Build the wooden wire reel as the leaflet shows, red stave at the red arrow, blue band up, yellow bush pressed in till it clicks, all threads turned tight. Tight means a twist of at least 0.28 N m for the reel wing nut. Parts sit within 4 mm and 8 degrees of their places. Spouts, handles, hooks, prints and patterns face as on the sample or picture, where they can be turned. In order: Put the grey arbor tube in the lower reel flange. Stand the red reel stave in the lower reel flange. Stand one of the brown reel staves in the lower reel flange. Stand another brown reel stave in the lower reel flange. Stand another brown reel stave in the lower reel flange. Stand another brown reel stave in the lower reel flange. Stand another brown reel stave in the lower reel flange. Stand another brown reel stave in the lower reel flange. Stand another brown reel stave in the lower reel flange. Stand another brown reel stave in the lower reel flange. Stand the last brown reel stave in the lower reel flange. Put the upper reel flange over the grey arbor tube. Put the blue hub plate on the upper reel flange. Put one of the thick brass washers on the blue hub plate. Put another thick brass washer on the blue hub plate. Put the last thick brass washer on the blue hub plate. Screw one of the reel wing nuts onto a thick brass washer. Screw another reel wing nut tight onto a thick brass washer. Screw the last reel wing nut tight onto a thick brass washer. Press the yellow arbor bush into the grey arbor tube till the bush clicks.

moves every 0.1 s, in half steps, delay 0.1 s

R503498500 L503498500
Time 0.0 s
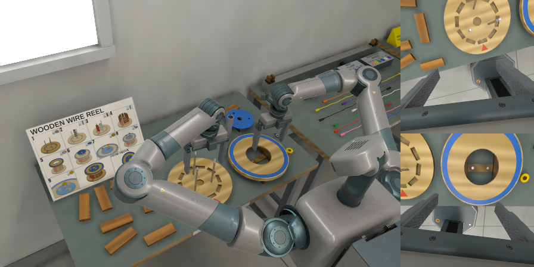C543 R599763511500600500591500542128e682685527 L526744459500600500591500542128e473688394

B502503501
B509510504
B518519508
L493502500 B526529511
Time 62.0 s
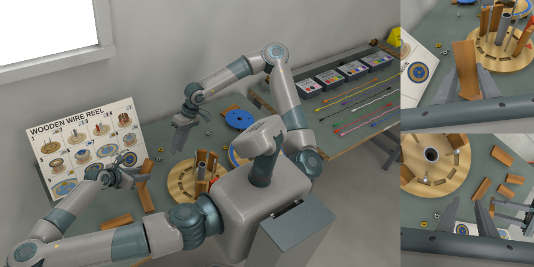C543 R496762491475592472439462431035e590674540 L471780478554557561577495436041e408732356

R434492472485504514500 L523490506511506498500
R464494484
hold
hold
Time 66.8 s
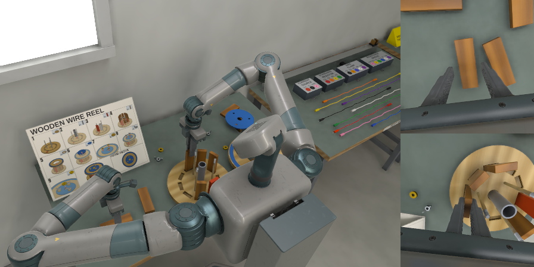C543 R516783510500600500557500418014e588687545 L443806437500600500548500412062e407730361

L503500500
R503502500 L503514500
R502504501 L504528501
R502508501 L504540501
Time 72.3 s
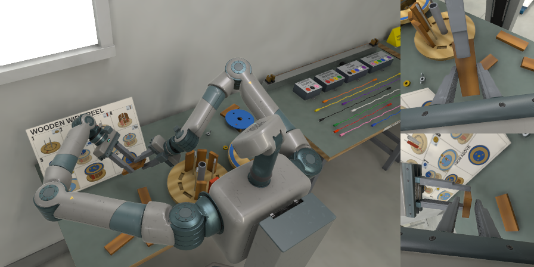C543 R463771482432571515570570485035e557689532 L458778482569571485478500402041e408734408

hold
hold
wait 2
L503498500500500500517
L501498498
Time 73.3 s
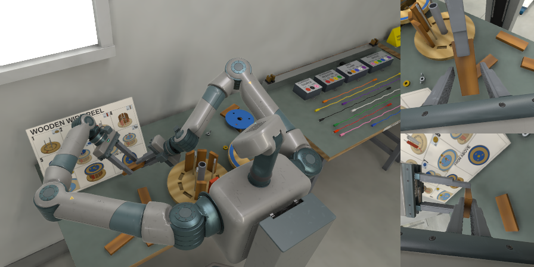C543 R463771482432571515570570485014e557689532 L458778482569570485478500402058e408734408

R534476497498500496500 L482476502504504505500
R560468501496502488500 L473470500510512510500
R586478517493504473500 L483484490520524519500
R609498533487506456500e570434505 L505514476532540530500
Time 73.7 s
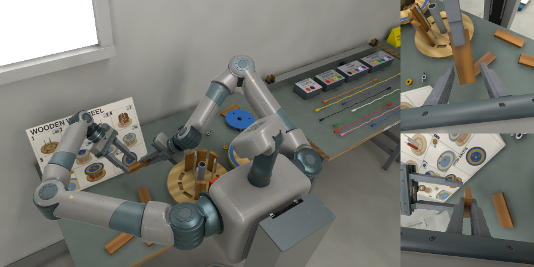C543 R468767482434574515572567484014e560685533 L454775483567573485475502403058e408733408

R618518547482508443500 L529544462541552539500
R624528556479510436500 L543562457545560544500
R626532558480512432500 L549568456544562546504e498502486
R627532556478512431500 L549570456540564548500e499500494
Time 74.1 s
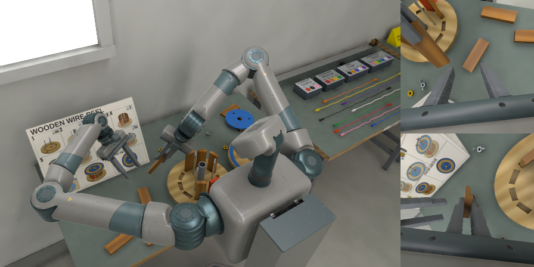C543 R487770490460591510588541475014e571676534 L458782477545588486448514416058e407732405

R617538549480510434500 L551568455537566548500
R600550542482508446500 L551566455532568548500
R572556529489504460500 L548568460528564544500
R543554516 L538576468521554537500
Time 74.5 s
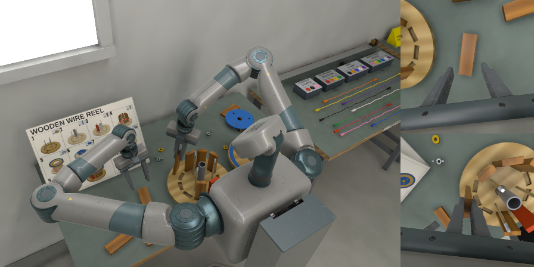C543 R504777498493600501594507468014e576678538 L466793470516599494418509443062e407732405

R520538507 L528574478516538526500
R509522501 L518562486
L510542493
L505522496500502503500
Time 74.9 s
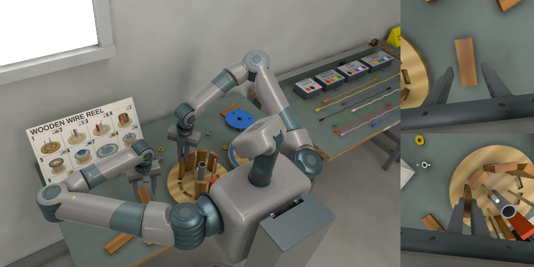C543 R507783499500600500595500467014e575683539 L470804467501600500407501462062e408737408

hold
hold
hold
hold
R500502500e494500498 L503514500
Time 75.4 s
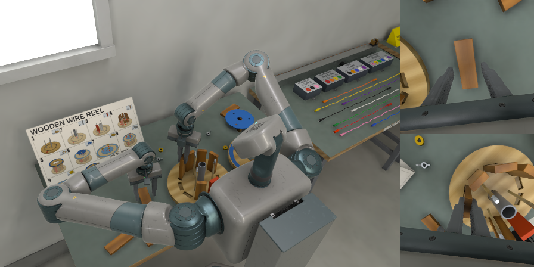C543 R507784499500600500595500467014e575683539 L470806467500600500407500462062e409739409

R498506499 L503528500
R498510499 L503542500
R500510497 L503542500
R501512498 L503530500
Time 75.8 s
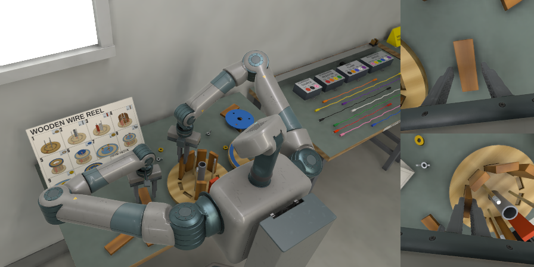C543 R507784500500600500595500467014e574683539 L470810467500600500407500462062e409741408

R503512500 L503516500500500500467
R503512500 L503504500
R503514500
hold
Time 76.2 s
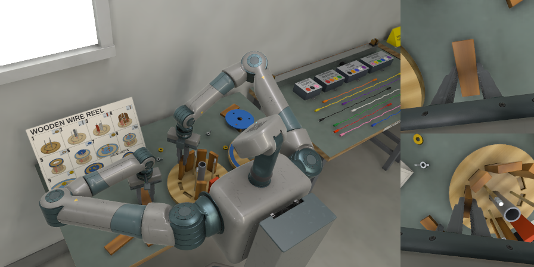C543 R507787499500600500595500467014e573684539 L470814467500600500407500462041e409743408

hold
hold
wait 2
R503498500500502500510 L503486500
R503496500500502500508 L504470501500498497500
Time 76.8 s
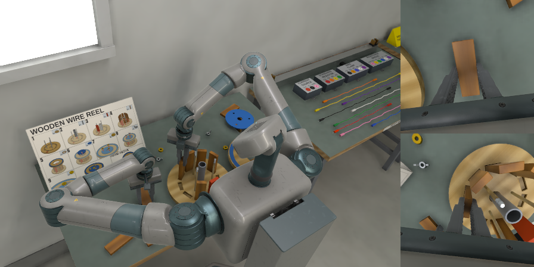C543 R507788499500600500595500467014e573685540 L470814467500600500407500462041e409743408

R503488500 L511444508495490489500
R503476500 L523426519489478477500
R502450497 L537422531479462463500
R501428496501498506500 L548426544473452451500
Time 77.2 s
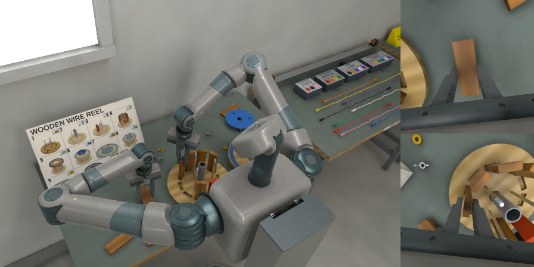C543 R507787499500600500594500467022e573685539 L471808468505600498409503458041e409740409

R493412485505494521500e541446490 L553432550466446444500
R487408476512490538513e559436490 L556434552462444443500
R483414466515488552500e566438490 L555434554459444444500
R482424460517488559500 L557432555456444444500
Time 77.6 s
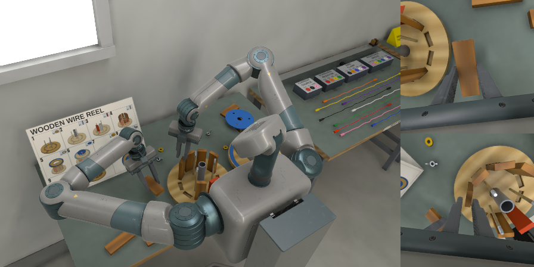C543 R506775498491600503595509469033e579677538 L478797475535593487428517433041e410739413

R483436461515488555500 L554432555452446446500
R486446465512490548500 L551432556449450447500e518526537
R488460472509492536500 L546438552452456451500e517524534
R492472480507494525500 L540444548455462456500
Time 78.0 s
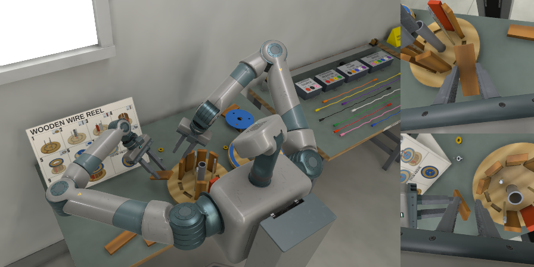C543 R503764492462592510589540477035e588669537 L487786484565573480457515411029e412743418

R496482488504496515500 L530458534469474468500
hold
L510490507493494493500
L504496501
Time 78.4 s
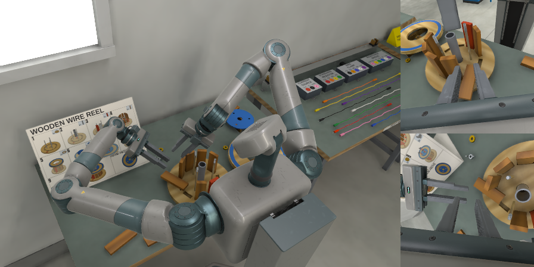C543 R501760490451587511584550481035e590669537 L491779491582554480474503403029e414746422

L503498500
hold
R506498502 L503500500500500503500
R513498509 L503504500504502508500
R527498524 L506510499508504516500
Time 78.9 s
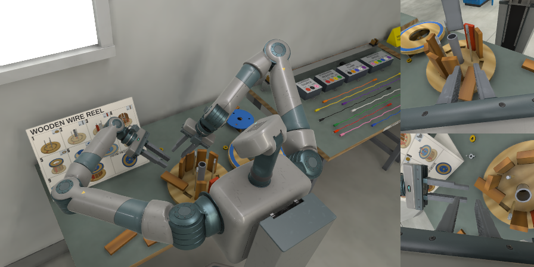C543 R501760490451586511584550481035e590669537 L492779491582553480476502403029e414746422

R548498546 L509518501515508530500
R571498570e615524528 L510526503520512544500
R592500592e654532529 L514534505528516557500
R606500607e677542523 L513538506532518565500
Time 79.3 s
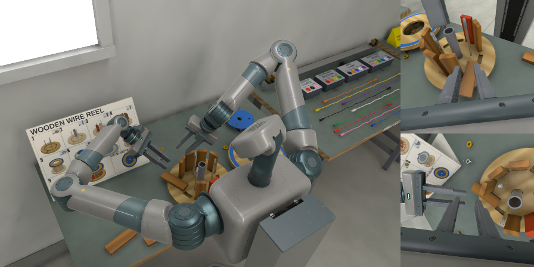C543 R507760496451587511584550481035e600671540 L492781491574565481472505404029e414743424

R615500614e691550511 L511538505532520569500
R616498617e692556499 L510538507531522571520
R616498617e687562486 L507536507529522572500
R616500617e678568474 L506540509528524571500
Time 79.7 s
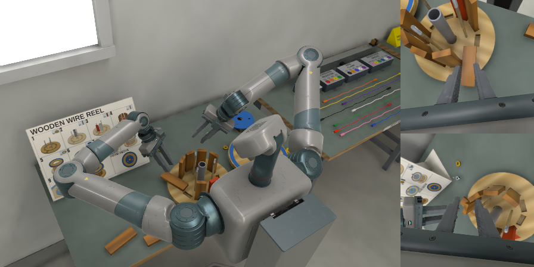C543 R524760514451586511584550481035e630678543 L494788492543589488459507409029e416733431

R615500618e665572465 L504550508524522563500
R609500612e648570461 L503556507519518553500
R599498602e621566461 L500556503
R583498584e593554466 L498544499507506517500
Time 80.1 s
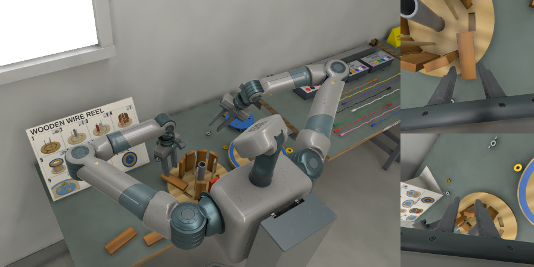C543 R542760534450586510584551481035e658689538 L495796494507600497446502416049e423726443

R560498560e560538474 L498528496
R538498537e536524484
R520498519e517512493 L500504497500500500500
Re506504499
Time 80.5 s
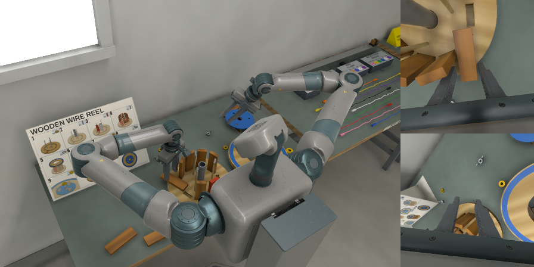C543 R553760546451586510584551481035e671697533 L495802494500600500444500417049e425728446

hold
hold
hold
hold
hold
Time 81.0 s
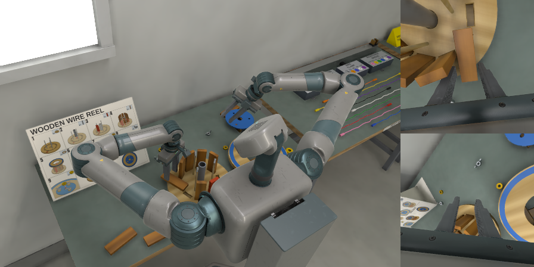C543 R555760547451586511584550481035e672697533 L495802494500600500444500417049e425728446

R498498496 L498498496
R496498495
hold
R496496495 L498498496
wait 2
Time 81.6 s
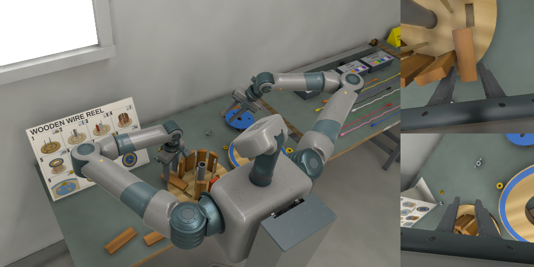C543 R554760547451587511584550481035e672697533 L495802494500600500444500417049e425728446

hold
L500514497
L500528497
L500542497
L500542497
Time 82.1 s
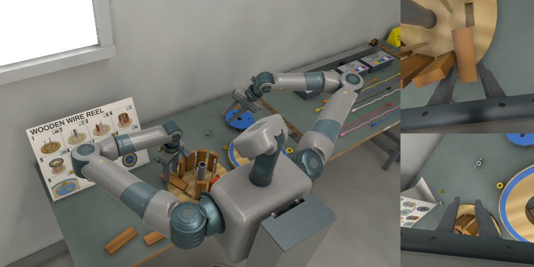C543 R554760547451586511584550481035e672697533 L495804494500600500444500417049e425729446

L500530497
hold
hold
L500500497500500500480
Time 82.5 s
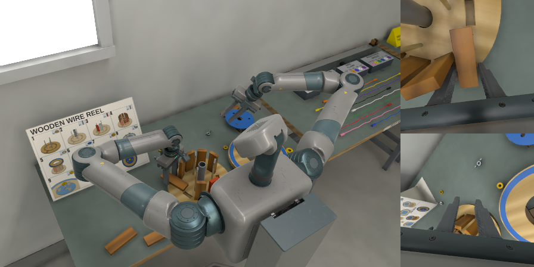C543 R554760547451587511584550481035e672697533 L495809494500600500444500417049e425733446

hold
hold
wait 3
R493496490500498500500 L494490498
R482490480 L485476497
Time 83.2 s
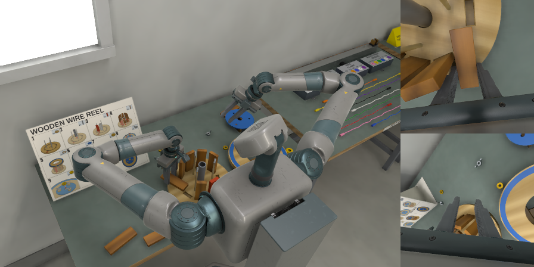C543 R554760547451587511584550481035e672697533 L495809494500600500444500417041e425733446

R466482461500494500500 L465454494
R447472443500490500500 L445434491501500498500
R428462422500486500500e427442524 L430422482499494487500
R412454406500482500500e407428524 L427414478496486475500
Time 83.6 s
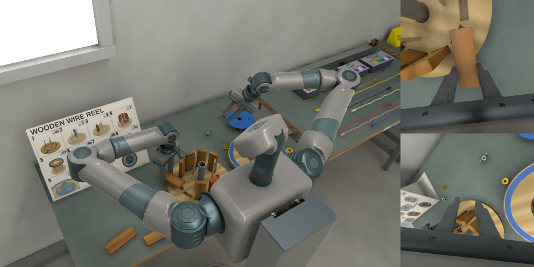C543 R549757541451587509585550484035e668694535 L489802493500600500444500417041e423729443

R404448397500480500500e393420522 L454408485491474457500
R400448392500480500500e384422518 L490402497488468445500
R401448390500480500500e379424515 L524396512486464436500
R404450393500480500500e377428508 L542396520486462434500
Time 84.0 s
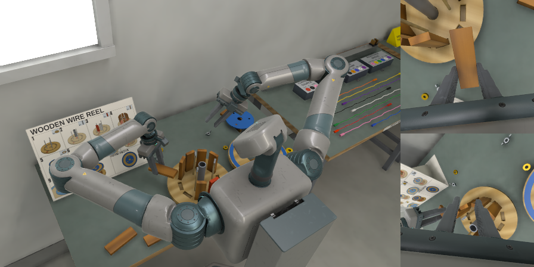C543 R533749525450587504586550493035e652682538 L483788491523597497457508410041e414725428

R412454403500482500500e387438503 L553396525487462432500
R425460415499484502500e402450496 L557402531485462431500
R443468435499488502500 L565414536483462431500
R462478456499492502500 L570428543479466433500e505548503
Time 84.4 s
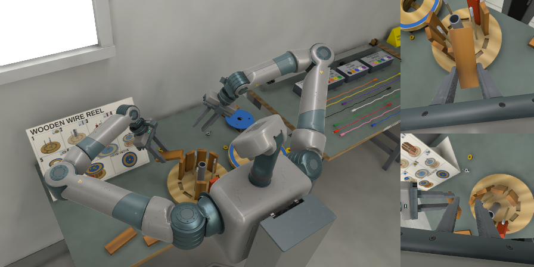C543 R520743510451587500587549501035e634670538 L491772496558582499481512403041e412728422

R480486476 L571448545478470438500e511556513
L566464545479476446500
L553478535485482460500
L540486523488488472500
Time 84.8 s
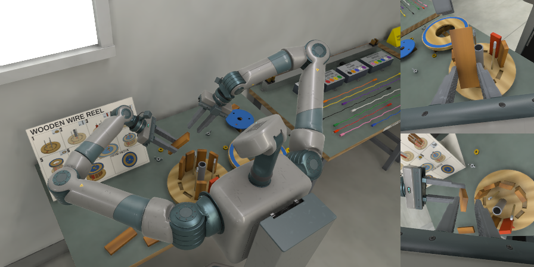C543 R516740506450587498587550503035e628667538 L501764503581558502500504400041e413735424

L524492512
hold
L504498501500498497500
hold
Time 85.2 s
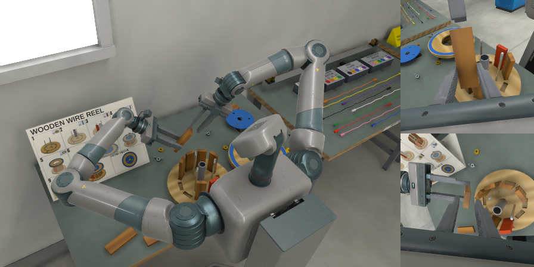C543 R516740506450587498587550503035e628667538 L505763505586551503504500400041e415740425

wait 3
L502498497
R503500500 L504498498
hold
hold
R497508498
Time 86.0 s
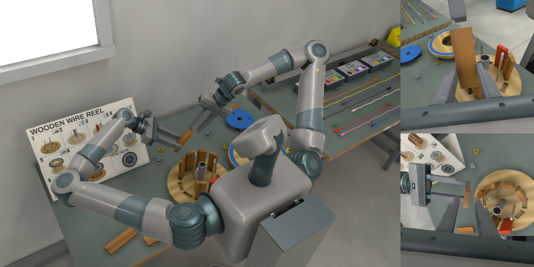C543 R516741506450587498587550503035e628667538 L505763506586550504504500400041e415741425

R491518499500498500500
R482532497
R477542498
R475542497
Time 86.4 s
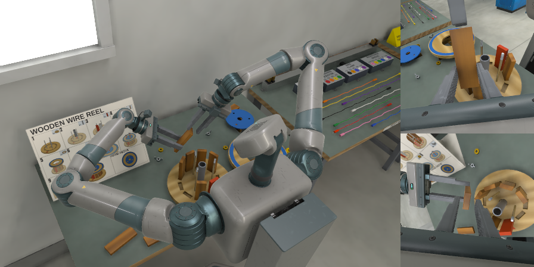C543 R515743506450587498587550504035e626668539 L505763506586550504504500400041e415741425

R480536498
R488522496
hold
hold
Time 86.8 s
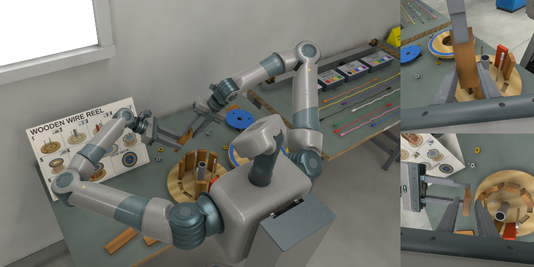C543 R511749506450587497587550504035e621670541 L505763506586550504504500400041e415741425

R501500498500500500465
R501498498
hold
hold
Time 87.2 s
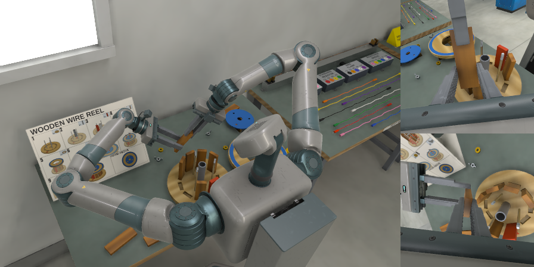C543 R511750506450587497587550504014e620671541 L505763506586550504504500400041e415741425

hold
hold
L501498498500502500517
hold
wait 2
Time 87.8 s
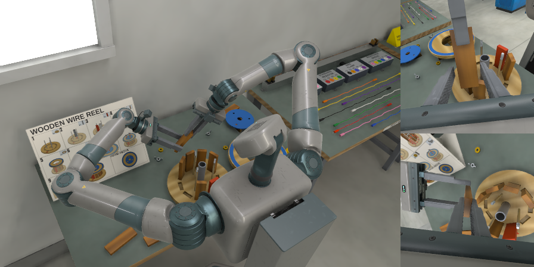C543 R511750506450587497587550504014e620671541 L505763506586550503504500400058e415741425

R504492498 L497496498
R510484497 L488490496
R516470492502498497500e509482487 L469482495
R518456481505494486500 L447470492
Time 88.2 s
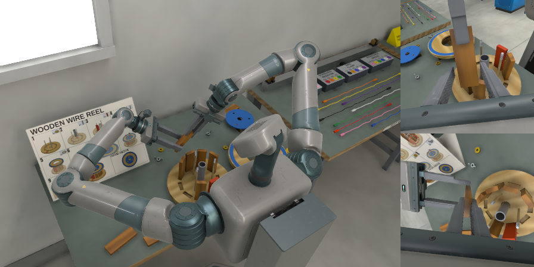C543 R511749506450587497587550504014e621670541 L504763506586550503503500400058e415741425

R509456460508486471500 L422468479e480482459
R490472434510480455500 L398474457e474482440
R473496414509474443500 L379484439e469484419
R462516405509470435500 L371490426e471492410
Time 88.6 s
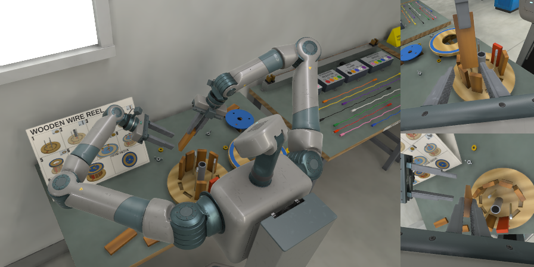C543 R513743501461592498592539510014e615663536 L494758503586550503504500400058e412738420

R464550413507472441500 L377494425e475496414
R474590433505478455500 L393496433500500500500e482498426
R489626457503486472500 L418498446e487498442
R499648480 L445498463e492498463
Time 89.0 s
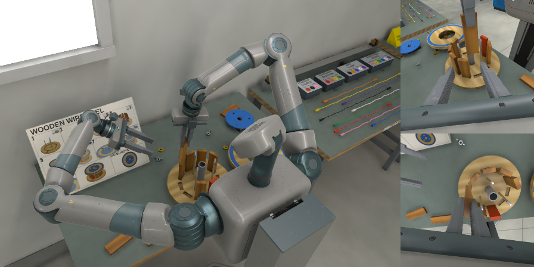C543 R507750487494600499596506526014e583658527 L474757491587550504504500400058e408737405

R505646493 L469498478e495494479
R504634498500498500500 Le499500492
R502608497 L495498494
R502578497
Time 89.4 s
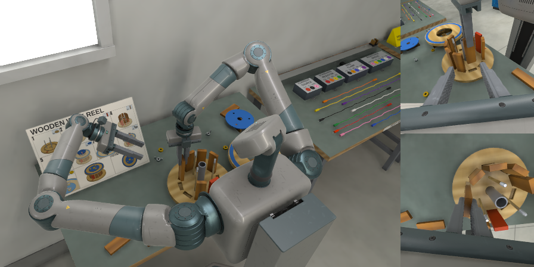C543 R507773485500600500596500529014e570668529 L466757487587550503504500400058e407736400

R502546497500500500500
R504522498
hold
hold
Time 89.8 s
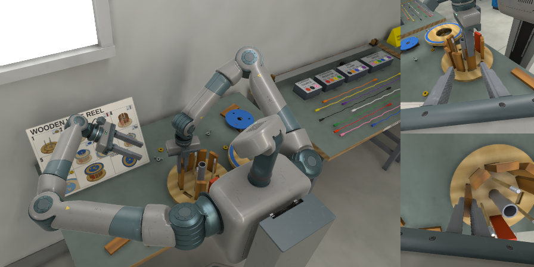C543 R506783485500600500596500529014e565674530 L465757486587550503504500400058e407736400

hold
R503498500
hold
hold
R504498501 L504496501
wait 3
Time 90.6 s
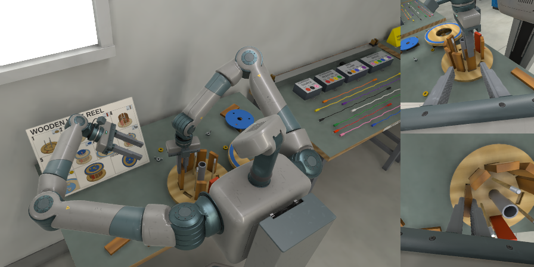C543 R507784485500600500596500529014e565674530 L466757486587550503504500400058e407736400

hold
R503502500
R503506502
R504510501
R503512500
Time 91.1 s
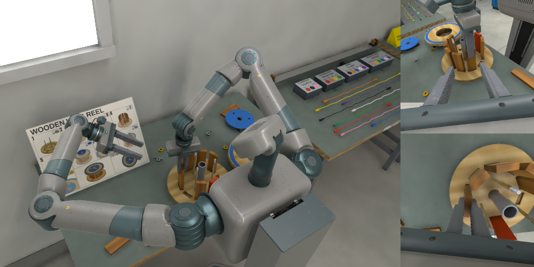C543 R507784485500600500596500529014e565674530 L466757486587550503504500400058e407736400

R503512500
R503512500
R503512500
R503512500e492504497
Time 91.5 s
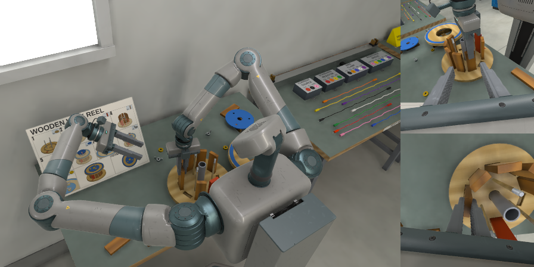C543 R507787485500600500596500529014e565676531 L466757486587550503504500400058e407736400

Re494504498
hold
hold
hold
R503500500502500501510
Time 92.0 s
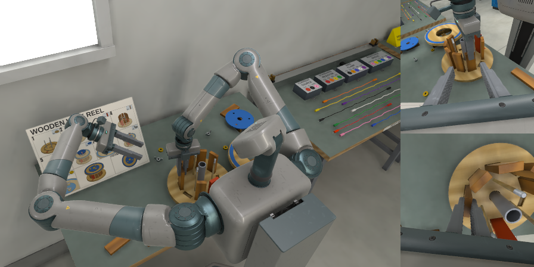C543 R507788485500600500596500529014e564676530 L466757486587550503504500400058e407736400

R503500500500500500508
hold
hold
R503496500
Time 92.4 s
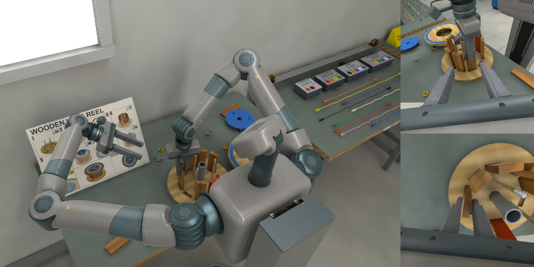C543 R507788485500600500596500529022e564676530 L466757486587550503504500400058e407736400

R503486500
R501468498
R501438496502498501500
R499412487500490503500
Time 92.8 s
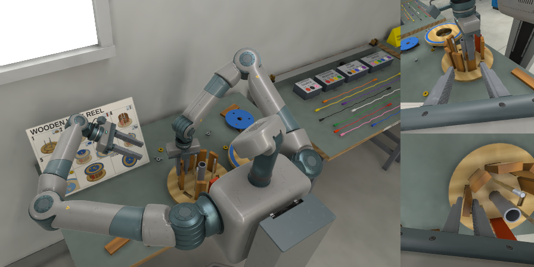C543 R507786485500600500596500529022e564675530 L466757486587550503504500400058e407736400

R489416457499462504500e509466484
R477440422500430507500e476486478
R464488391500404510500e436516472
R459526375501388513500e412542469
